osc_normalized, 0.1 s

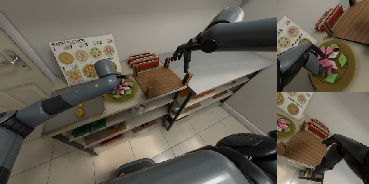R 498 -347 229, 0 0 -100, 100 0 0, 96, tips 17 -13 122, 29 106 123, 6 107 125, -18 107 121. L 576 -7 76, -1 1 -100, -97 25 1, 15, tips 16 -23 123, 25 -66 125, 6 -44 66, -13 -41 59. Camera 127 -21 498, 65 -17 -74, -25 -97 0

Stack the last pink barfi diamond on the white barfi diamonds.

[0.000, 0.000, 0.000, 0.000, 0.000, 0.000, -1.00, 0.000, 0.000, 0.000, 0.000, 0.000, 0.000, 0.000, 0.000, 0.000, 0.000, 0.000, 0.000, 0.010, -0.044, -0.024, 0.002, 0.003, 0.043, 1.00, 0.000, 0.000, 0.000, 0.000, 0.000, 0.000, 0.000, 0.000, 0.000, 0.000, 0.000, 0.000]
